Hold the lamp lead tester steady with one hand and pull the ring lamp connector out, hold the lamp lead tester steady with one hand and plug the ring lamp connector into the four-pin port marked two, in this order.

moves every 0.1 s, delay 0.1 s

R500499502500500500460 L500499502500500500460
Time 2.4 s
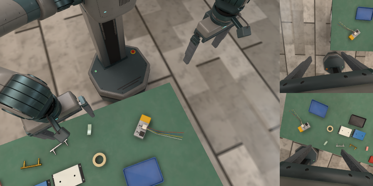C568 R452647279500600500415500447128e378593319 L565640346500600500415500447128e605585421

R504502503500499500460 L497503499498502500460
R511506504499497499460 L492510494495504500460
R521513506498494498460 L484520486491508499473
R530520507497492497460 L477529479487511499500
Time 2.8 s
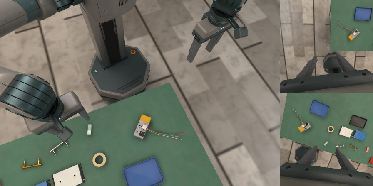C568 R454648279501600500416500445066e378593318 L563642345500600497414499449066e605586420

R536525509497490497487 L472535475484514499500
R539527509497490496500 L470538473482515499500
R540526511497489496500e521505490 L469538473482516499500e504524490
R539526511497489496500 L468537473481516499500
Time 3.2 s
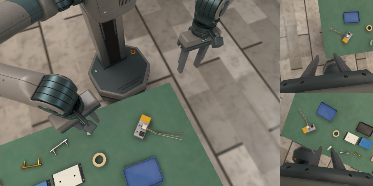C568 R466657282504600497423501436038e383596316 L554654336500598479407493464063e606592417

R539526511497489496500 L467537473482516499500
R538527510497489496500 L467537474482516499500
R539527510497489496500 L467537473482516499500
R539527509497489496500 L467537473481516499500
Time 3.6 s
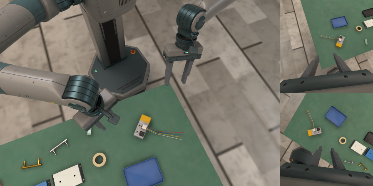C568 R479666285509599494432502426038e390598312 L543667326496591460402489485063e607601413

R539527510496489496500e527510490 L467537473481516499500
R539527510496489496500e526510491 L468536474481515499500
R538528510496489496500e527511491 L468536474482515499500
R537530509497490496500e527514491 L468536474482515499500
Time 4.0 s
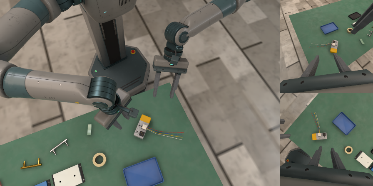C568 R493676288514599492443501418038e399601309 L532680316488581443401490506063e606614408

R536531508497490496500e527517491 L469537474482516499500
R535533507497489496500e526518492 L471538474481516499500
R530531506497490496500 L474536476483515499500
R524529504497491496500 L479532479485512499500
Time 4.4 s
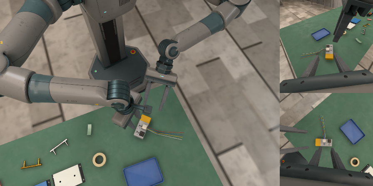C568 R505687290519598491454501411038e408606306 L521693307477568430404494526063e604630403

R516523502498493497500 L486524484488509499500
R510517502499495498500 L491518489491507500500
R505509501 L496511494494504500500
R502504501499499499500 L499505497
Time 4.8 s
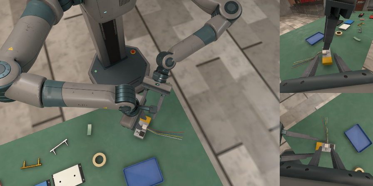C568 R511696291523597490461500408038e412611305 L516702301469559425407499537063e602645403

R501501501
hold
L500499501
hold
hold
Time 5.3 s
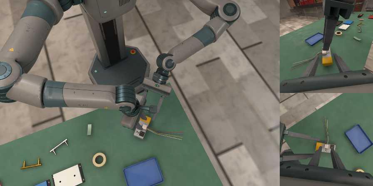C568 R511697291524597490462500408038e412612304 L516703300469557424407500538063e602647403

hold
hold
R500498502 L500499502
L500498502
R500498502
R500498502 L500498502
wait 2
R500499501 L500500501
R501503501 L499506498
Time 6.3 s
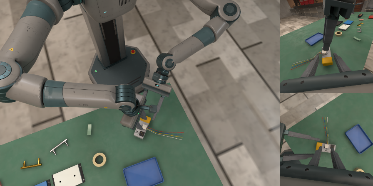C568 R511696291524597490462500408038e412612304 L515703300469557424407500538063e602647403

R502508500 L497513494
R503512500500499500500 L496521490499501500500
R503514499 L495524488
R503513499 L495523489
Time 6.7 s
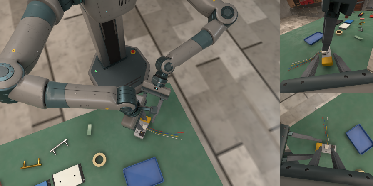C568 R512699291524597490462500407038e413613304 L514708298469557424408500538063e600650402

R502511499 L496518491
R502508500 L497513494
R501505501e506503499 L498508496
R501502501e504499500 L499504499
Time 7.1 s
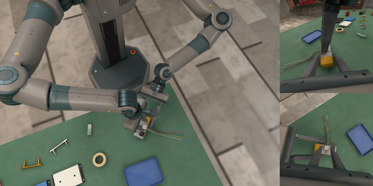C568 R513703290524597490462500407038e414616304 L513714294468557424408500539063e597656400

Re504498500
L500500501
L500499501500500500475
L500499501
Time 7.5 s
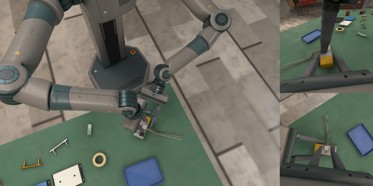C568 R513704290524597490462500407038e415615304 L513715294468557424408500539063e596657400

hold
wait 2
L500502501
L500506501
hold
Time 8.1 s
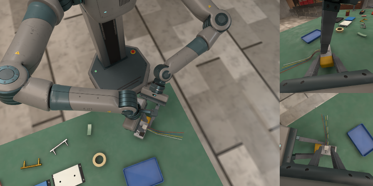C568 R513704290524597490462500407038e415615304 L513715294468557424408500539050e596657400

hold
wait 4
R500500500
hold
hold
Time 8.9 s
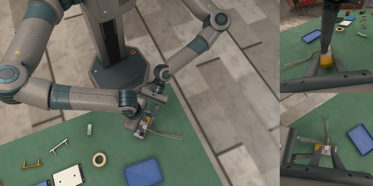C568 R513704290524597490462500407038e415616304 L513715294468557424408500539050e596657400

hold
R502504500500500500492
R503508499
R503512499
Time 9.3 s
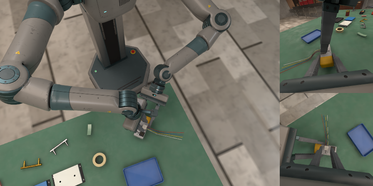C568 R513705290524597490462500407030e415616304 L513715294468557424408500539050e596657400

R503511499
R502509499
R502506500
hold
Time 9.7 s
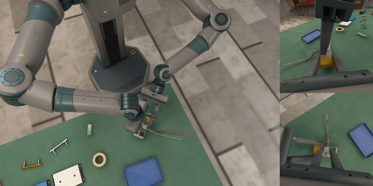C568 R514709289524597490462500407030e417618303 L513715294468557424408500539050e596657400

hold
hold
R500499501500500500479
hold
hold
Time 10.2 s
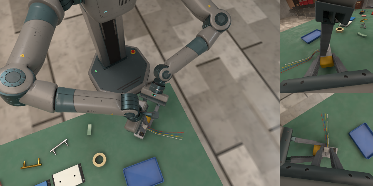C568 R514709289524597490462500407020e417619303 L513715294468557424408500539050e596657400

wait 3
R500497500
R500495500
R500493500
R500491500
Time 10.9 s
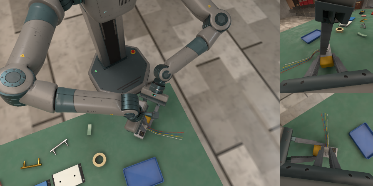C568 R514709289524597491462500407020e417619303 L513715294468557424408500539050e596657400

R500488501
R500486501
R500486500
R498491498
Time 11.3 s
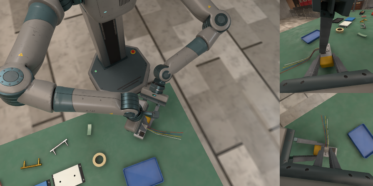C568 R514706289524597490462500407020e416618303 L513715293468557424408500539050e596657400

R497495493
R496496489
R494498487
R494500486
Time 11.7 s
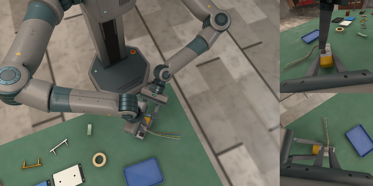C568 R513704286524597490462500407020e415617304 L513715293468557424408500539050e596657400

R495503488
R496505491
R498506495
R499505498
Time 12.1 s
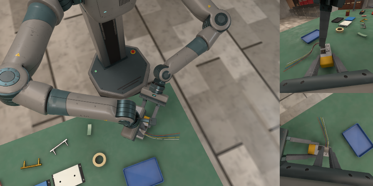C568 R511705282524597490462500407020e414618303 L513715293468557424408500539050e596657400

R500503500
hold
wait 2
R500500501
R500502500
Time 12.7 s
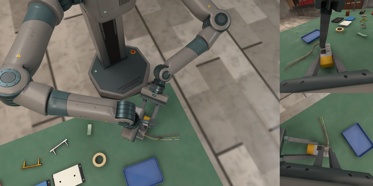C568 R511706281524597490462500407020e414619303 L513715294468557424408500539050e596657400

R500503500
R500505500
R500505501
R500506501
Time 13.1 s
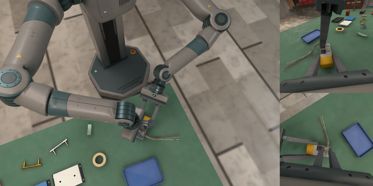C568 R511708281524597490462500407020e414620303 L513715294468557424408500539050e596656400

R500507501e503501500
R500509501
R500510501
R500511501
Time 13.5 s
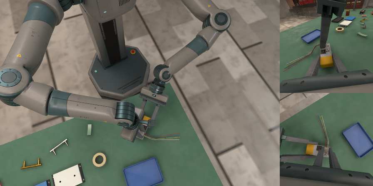C568 R511708281525596490462500407020e414619303 L513715294468557424408500539050e596656399

hold
R500508501
R500503501
R500502501
R500500501
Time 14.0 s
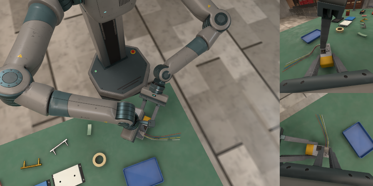C568 R511709281524596490462500407020e414620303 L513715294468557424408500539050e596657399

R500498501
R500497501
hold
hold
R500497501500500500512 L501503502
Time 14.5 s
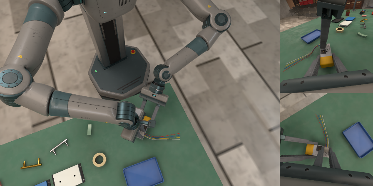C568 R511709281524597490462500407020e414620303 L513715294468557424408500539050e596657400

L501500502501500500513
hold
L500498501
hold
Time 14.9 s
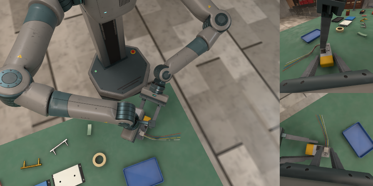C568 R511709281524597490462500407032e414619303 L513716294468557424408500539063e596657400

L499497502
R499493502 L501492504
R497486502 L503486508
R494473504 L507475515
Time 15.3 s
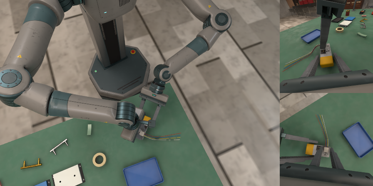C568 R511708281524597490462500407032e414619303 L513715294468557425408500539063e596656400

R491464505 L508466521e516475510
R490458506 L510461524e518471512
R491459506 L509462524e517470512
R492467505 L507470519500500500500
